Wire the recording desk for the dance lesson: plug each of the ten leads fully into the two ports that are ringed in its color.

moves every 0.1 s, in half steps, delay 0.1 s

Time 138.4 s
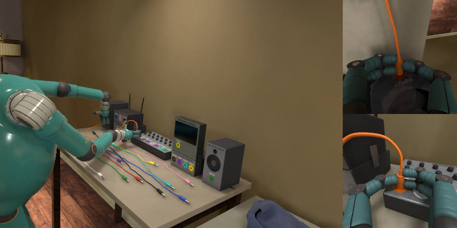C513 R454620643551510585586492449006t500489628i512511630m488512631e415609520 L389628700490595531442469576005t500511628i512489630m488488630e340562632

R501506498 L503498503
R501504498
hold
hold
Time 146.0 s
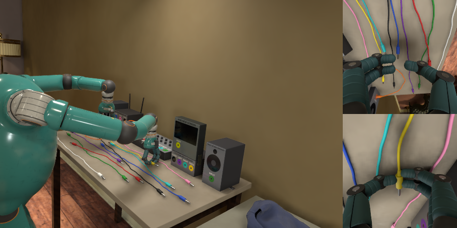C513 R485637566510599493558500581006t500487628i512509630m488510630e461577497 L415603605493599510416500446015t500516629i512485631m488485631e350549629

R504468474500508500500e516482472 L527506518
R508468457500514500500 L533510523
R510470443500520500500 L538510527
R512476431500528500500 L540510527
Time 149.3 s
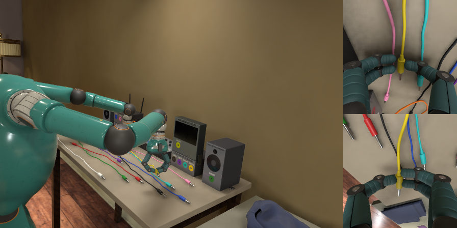C513 R494620505504599488594500535006t500487629i512509630m488510630e466565441 L442636619492599510423500437014t500516629i512485630m488485631e372566610

hold
Li500500502
Lt500499501
Li500500503
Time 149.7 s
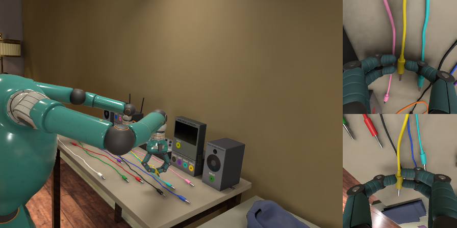C513 R494620505504599488594500535006t500487629i512509630m488510630e466565441 L442636619493599510423500437014t500516629i512485629m488485631e372566611

Lt500500501m500502500
Lt500501500i500503502m500505500
Li500504501
Li500499501m500505500
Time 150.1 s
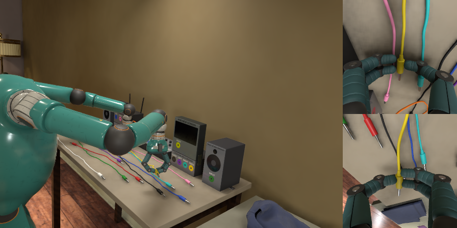C513 R494620505504599488594500535006t500487629i512509630m488510630e466565441 L442636619493599510423500437013t500516630i512486630m488486631e372566611

Lm500505500
Lm500505500
Lt500495498i500503500m500503498
Lt500488493i500509497m500507495
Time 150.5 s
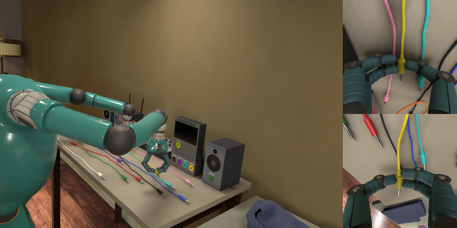C513 R494620505504599488594500535006t500487629i512509630m488510630e466565441 L442636619493599509423500437011t500517630i512486629m488491631e372566611

Lt500482489i500514494m500512491
Lt500482489i500513494m500514491
Lm500515491
Li500512494
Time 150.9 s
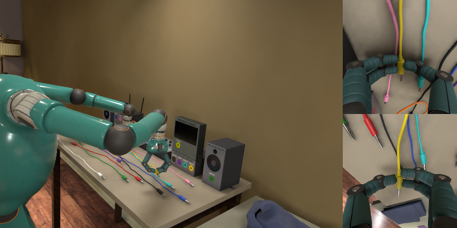C513 R495620505504599488594500535006t500487629i512509630m488510630e466565441 L442636619493599509423500437007t500514629i512489628m488490631e372566611

Lt500482488i500512495m500516490
hold
R500496497 L498500496
R500490494500498500500 L501492493
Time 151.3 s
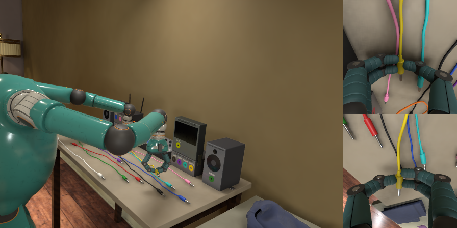C513 R495620505504599488594500535006t500487629i512509630m488510630e466565441 L442636619492599510423500437006t500513629i512490628m488490631e372566610

R499476486500492500500 L505476485
R497464476500488500500 L507456480t500484489i500511494m500516491
R497462463500484500500 L499442470t500487492i500509496m500514493
R495466454499482502500 L489436461
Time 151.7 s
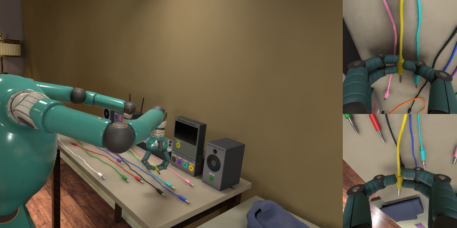C513 R494615502505599489592500540006t500487629i512509630m488510630e466562438 L442631617492599509422500437006t500513630i512491629m488490631e372564611

R493472444500482503500 L474434454503498500500
R494480437500482500500 L463434447t500486491e474462530
R493488431500482500500 L451442440t500486490e471466531
R493492431499484502500 L445450435t500484489i500510494m500515491e472474526
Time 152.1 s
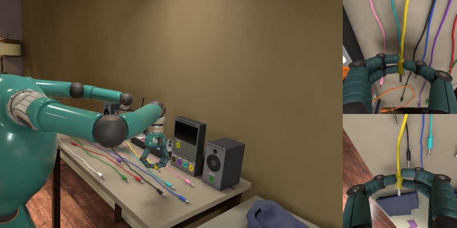C513 R493609490506599490586500552006t500487629i512509630m488510630e461553426 L438617607493599510423501436005t500513630i512491630m488490632e368557616

R493492431499484502500 L442462429t500482487i500511493m500516490
R495492432499484502500 L440474425499498502500t500481486i500512492m500517489
R497502439500486500500 L437484423499496502500
R498514451500490500500 L437488423500496500500
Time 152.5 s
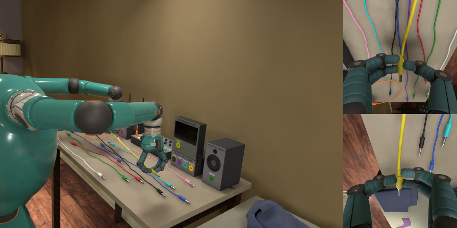C513 R492607476507599490579500562006t500487629i512509630m488510630e452541415 L426608591493599510423501436005t500513630i512491630m488490632e363553621

R499530465499494502500 L438490425e497476500
R503544479499496502500 L438492425500496503500e504466495
R505552488500498500500 L447502433e508484494
R504558495 L458522445499496502500e511510493
